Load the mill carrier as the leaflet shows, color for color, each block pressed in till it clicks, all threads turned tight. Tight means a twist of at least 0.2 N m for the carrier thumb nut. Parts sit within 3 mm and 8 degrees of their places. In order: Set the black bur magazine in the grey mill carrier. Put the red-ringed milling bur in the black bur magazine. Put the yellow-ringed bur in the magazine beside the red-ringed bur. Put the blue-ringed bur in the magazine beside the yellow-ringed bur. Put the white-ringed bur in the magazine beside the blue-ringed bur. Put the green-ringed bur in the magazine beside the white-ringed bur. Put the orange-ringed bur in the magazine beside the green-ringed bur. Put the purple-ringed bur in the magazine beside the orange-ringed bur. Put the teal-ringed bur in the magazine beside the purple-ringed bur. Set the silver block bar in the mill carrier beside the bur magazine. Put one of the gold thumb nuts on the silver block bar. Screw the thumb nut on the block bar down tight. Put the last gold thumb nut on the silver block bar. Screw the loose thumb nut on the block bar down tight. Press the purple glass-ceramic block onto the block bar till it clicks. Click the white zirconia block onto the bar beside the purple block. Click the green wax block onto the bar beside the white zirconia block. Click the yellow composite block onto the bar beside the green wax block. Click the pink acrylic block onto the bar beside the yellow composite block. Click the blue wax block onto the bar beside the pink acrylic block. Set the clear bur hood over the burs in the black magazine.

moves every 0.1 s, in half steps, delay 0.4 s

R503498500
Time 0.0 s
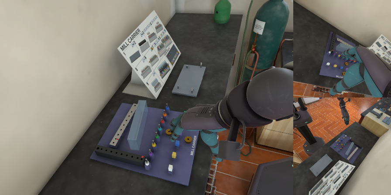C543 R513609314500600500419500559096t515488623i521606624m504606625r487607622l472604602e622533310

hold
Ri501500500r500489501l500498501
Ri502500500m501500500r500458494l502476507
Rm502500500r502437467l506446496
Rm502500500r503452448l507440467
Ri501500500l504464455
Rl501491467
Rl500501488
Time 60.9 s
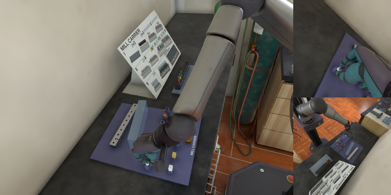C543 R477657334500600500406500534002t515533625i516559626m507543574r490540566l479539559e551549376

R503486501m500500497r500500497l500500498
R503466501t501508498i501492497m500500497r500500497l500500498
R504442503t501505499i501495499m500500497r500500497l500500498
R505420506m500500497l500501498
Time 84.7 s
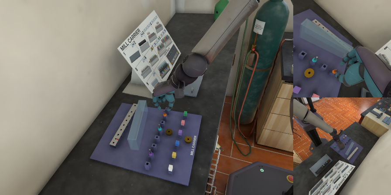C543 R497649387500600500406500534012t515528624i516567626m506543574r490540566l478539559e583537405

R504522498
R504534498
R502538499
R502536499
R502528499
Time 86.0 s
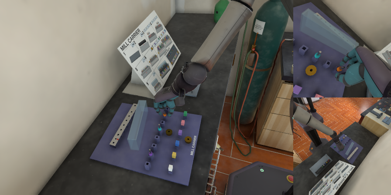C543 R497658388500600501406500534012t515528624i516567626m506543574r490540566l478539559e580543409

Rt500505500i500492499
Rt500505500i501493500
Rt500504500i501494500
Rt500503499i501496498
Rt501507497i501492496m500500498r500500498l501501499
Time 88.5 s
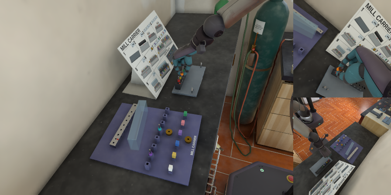C543 R522635431499600500407499537002t515534624i516557626m506544566r490542559l479540553e623534415

R518578585t501507498i501493497r500500499
R511578548t501509498i501491497m500501498r500501498l500501499
R505556520t501510497i501491497
Rt501509497i501492497m500501498l500501498
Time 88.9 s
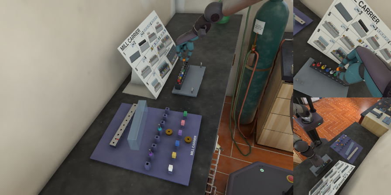C543 R527635454499600499408499538002t515534624i516557626m506544566r490542559l479540553e633551426

R502512499t501505498i501495498l500500499
Rm500500501l501500501
Rm500499502r500500501
hold
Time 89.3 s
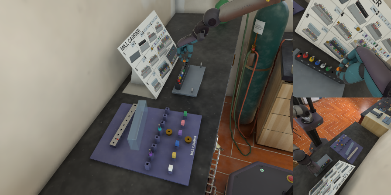C543 R528646463498600500408499538002t516534624i516557625m506545564r490543557l478541552e633559431

hold
hold
hold
R498496496
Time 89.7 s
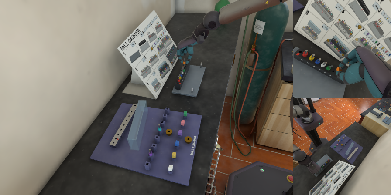C543 R529647463498600500408498539002t516534624i516557625m506544565r490543558l479542553e633559431

hold
hold
R501498497
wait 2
R501500497
R502504499498500501500
R502508499
R502508499
R504506498
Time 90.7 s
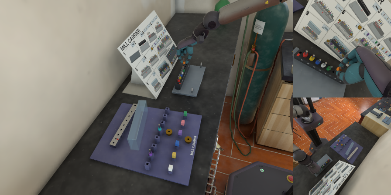C543 R528647463498600500408498539002t516534624i516557625m506544565r490543558l479542553e633559431

R503506496
R501504497
R501504497
R501506497
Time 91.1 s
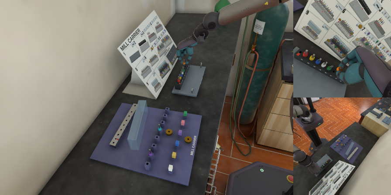C543 R528648463498600499408498539002t516534624i516557625m506544565r490543558l479542553e633560431

R501508497
R501510497
R501512497
R502514499
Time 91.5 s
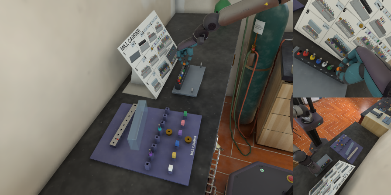C543 R528649463498600499408498539002t516534624i516557625m506544565r490543558l479542553e633561431

R502514499
R501514497
R501514497
R501514497
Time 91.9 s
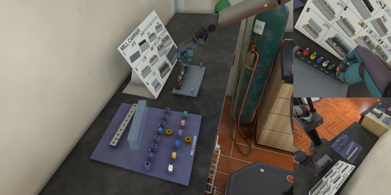C543 R528651463498600499408498539002t516534624i516557625m506544565r490543558l479542553e632561432

R501514497
R501512497
hold
hold
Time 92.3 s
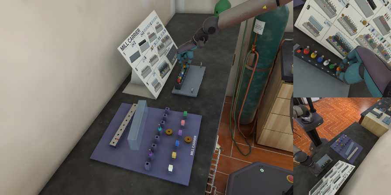C543 R528654463498600499408498539002t516534624i516557625m506544565r490543558l479542553e632563432

hold
Rt500504499i501496499r500499501
Rt500501500i500499500r500499500
Rt500499500i500501500r500501500
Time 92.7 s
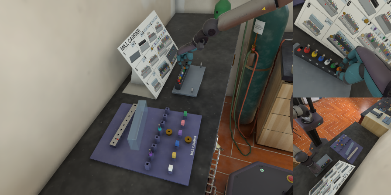C543 R528655463498600499408498539002t516534624i516557625m506544565r490543558l479542553e631563432

Rt500497500i499503500r500501499
Rt500495500i499506500
hold
Rt500499500i500505500m500500502r500499502l500499501
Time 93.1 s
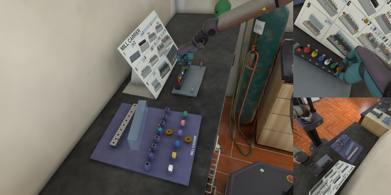C543 R528655463498600499408498539003t516532624i516557625m506544565r490542558l479542553e631563432

Ri500503500m500499503r500498503
R502494499t499500500m500499505r500498504l499500503
R500474496t500499500m500500505r500498503l500500503
R498452487t500499500m500500505r500499503l500500503
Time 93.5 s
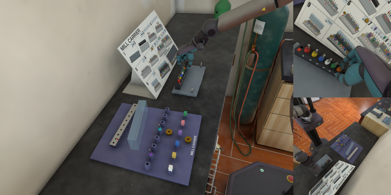C543 R528655463498600499408498539011t515528624i516563625m507544566r490542558l479541553e631563432

R489434456m500500502e494438474
R480428420m500500502r500500502l500500502e479412462
R468442386r499501502l501498503e455396451
R463462364502498499500e438396444
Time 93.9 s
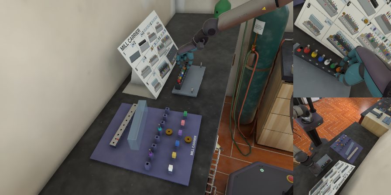C543 R528653463498600499408498539011t515528624i516565625m507543572r491540563l478541556e632562432

R461480354r500500501l500499501e420400437
R461490350e410406431
R460494348e409418429
R460496348499498498500
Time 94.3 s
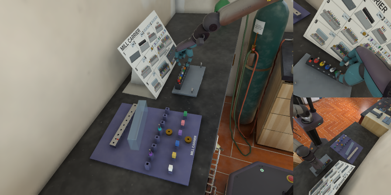C543 R524644449498600500408498538011t515528624i516565625m507543574r490540565l479539560e627548425

R460496348
R461498350e438482470
R461498350e439496481
R459498351500498500500e435504486
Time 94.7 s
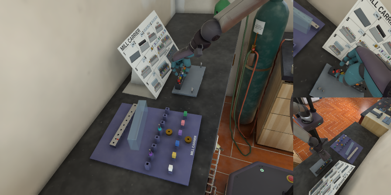C543 R518642426498600500407498537011t515528624i516565625m507543574r490540566l478539560e613534415

R456498350e427508483
R454496351e418512479
R453498352e411514473
R447496354500498500500e405518467
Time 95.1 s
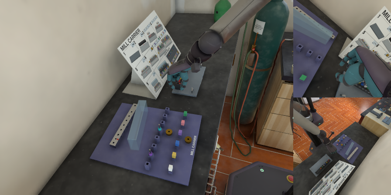C543 R511642403499600500407499537011t515528624i516565625m507543574r490540566l478539560e604532411

R442498357e400522461
R438498359e397528455
R431498362500498500500e394532450
R423498368e394538444
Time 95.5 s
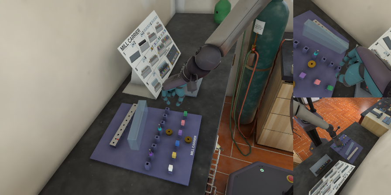C543 R504642381499600500407499536011t515528624i516565625m507543574r490540566l478539560e591534407

R417506374500498500500e392548440
R417518383
R435536410500498500500
R456546439
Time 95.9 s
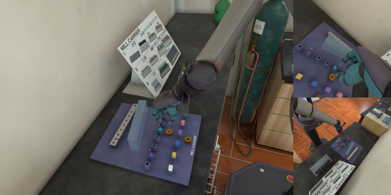C543 R493642360500600500406500535011t515528624i516565625m507543574r490540566l478539560e575539400

R478540469
hold
hold
hold
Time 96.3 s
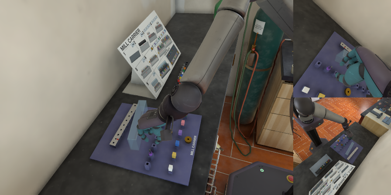C543 R482646344500600500406500534011t515528624i516565625m507543574r490540566l478539560e560547392

hold
hold
hold
R504498503
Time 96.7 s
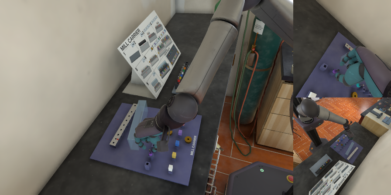C543 R480650342500600500406500534011t515528624i516565625m507543574r490540566l478539560e558549390

R504498504
hold
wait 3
R504508503
R504520503
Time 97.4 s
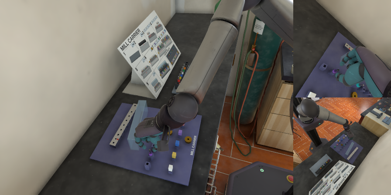C543 R480650343500600500406500534011t515528624i516565625m507543574r490540566l478539560e558549391

R504532503
R503538501
R503536501
R502528499
R503518501
hold
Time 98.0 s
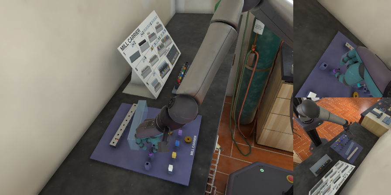C543 R481653343500600500406500534011t515528624i516565625m507543574r490540566l478539560e556551390

R503502501
hold
hold
Rt500504500i500496500
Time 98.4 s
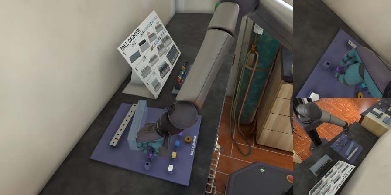C543 R481657343500600500406500534011t515528624i516565625m507543574r490540566l478539560e555553390

hold
Rt500504500i500496500
Rt500504500i500495500
hold
Rt500504500i501495500
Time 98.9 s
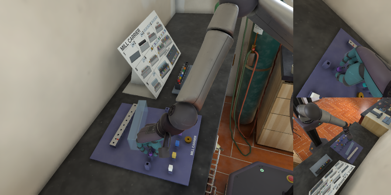C543 R481658343500600500406500534008t515530624i516563625m507543574r490540566l478539560e555554390

Rt500502499i501497499
Rt500506498i501493497m500500498r500500499l501500498
Rt501511496i502489495m500500497r500500497
Rt501512496i502489496m500500497l501500497
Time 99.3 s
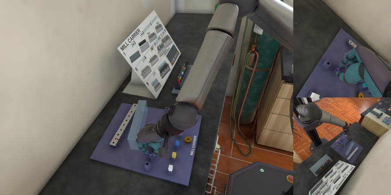C543 R481658343500600500406500534003t515533624i516559626m507543574r490540566l478539560e555554390

R503488501m500500497r500500497
R503468501m500500497r500500497l501500497
R504446503i501489496m500500497r500500497e521472507
R505428506m500500497r500500497l500500498
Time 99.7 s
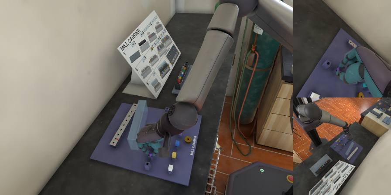C543 R481658343500600500406500534001t515534624i516557625m507543572r490540564l479539558e555554390

R516424528m500500497r500500497l500500498
R533426562
R552440595t501507498i501493498m500500497r499501498l500501498
R564456620500502500500t501503499i500496499m500501498l500501499e599448560
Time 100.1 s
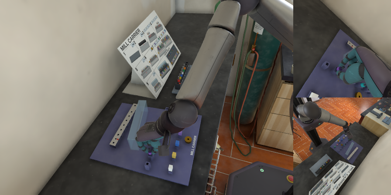C543 R481653343500600500406500534001t515535624i516558625m507544568r491540560l480539555e557550391

R572472630r499502500l500501500e605456562
R573480633m500500501e607462558
R574484635i501495499e610464550
R574484635500502500500e610466541
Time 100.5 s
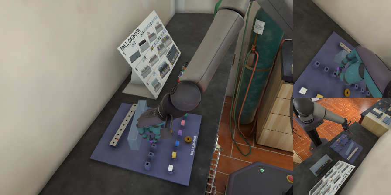C543 R485642352499600500406499534001t515535624i516558625m507544565r490540557l479540552e569541397

R574486635e611468534
R572486636e607472527
R572486636e606474521
R572484636500502500500e604478515
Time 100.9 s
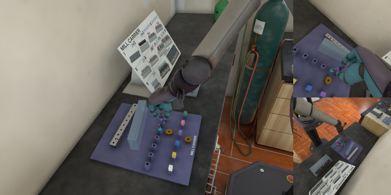C543 R496639373499600500406499535002t516534624i516558625m507544565r490541558l478540553e586535405

R572484636
R571484637
R569484638
R565484640501502502500
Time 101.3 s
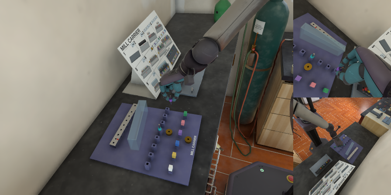C543 R507637393499600500407499536002t516534624i516558626m507544565r490541558l478540553e602531409

R562484641
R557484641499502503500
R552486644
R546484645
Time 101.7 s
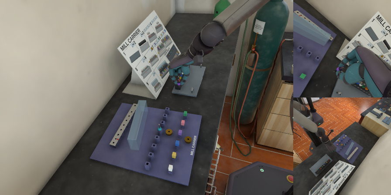C543 R517635414499600500407499536002t516534624i516558626m507544565r490541558l478540553e617530411

R537488647500502500500
R529496648
R521516635e538612557
R514540609t502507499i501494498e531630558
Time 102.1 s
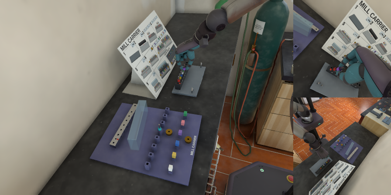C543 R525633436498600500407499538002t516534624i516558626m507544565r490541558l478540553e631540420

R510562582501500502500t502508498i501492497r500501500l500501500e531662558
R508572556t501509498i501491497m500501499r500501499l500501499e523654547
R507574532m500501498e515620530
R504556513503502501500t500505499i501495499e505570515
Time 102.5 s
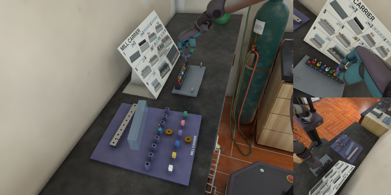C543 R529633459499600499408499538002t516534624i516558626m507544565r490541558l478540553e638557429

R502534504m499500500l501500500e501532506
Rm500499502r500500501l501500501
R501504497
hold
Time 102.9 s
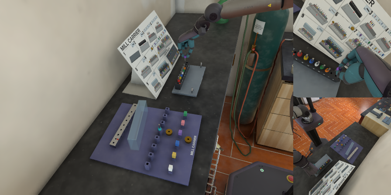C543 R531644468498600499408498538002t516535624i516558625m507545564r490542557l478541552e641577435

hold
hold
hold
hold
